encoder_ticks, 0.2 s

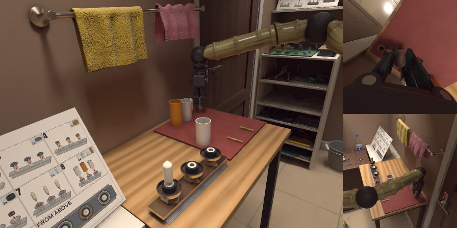R joints 119 39 46 71 -60 -76 3, 902 -408 899, 0 -1 -100, -28 96 0, 22. Torso joints 501. Camera 444 556 1315, 50 -76 -41, -85 -53 -6
3404,2495,2569,2856,1360,1182,2079,22,501

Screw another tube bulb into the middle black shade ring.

3420,2492,2568,2853,1368,1167,2072,13,501
